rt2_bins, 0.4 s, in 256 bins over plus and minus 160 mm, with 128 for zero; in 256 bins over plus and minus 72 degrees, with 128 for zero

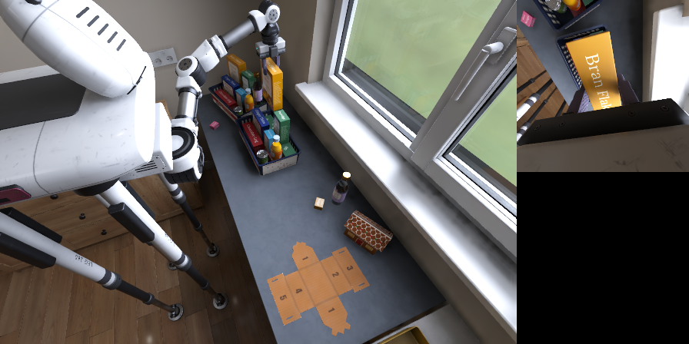R 660 426 379, 2 0 -100, 100 9 2, 47. Base. Camera 382 -534 921, 11 61 -78, 97 -25 -6

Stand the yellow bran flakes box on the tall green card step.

0 128 128 90 128 128 128 160 128 128 128
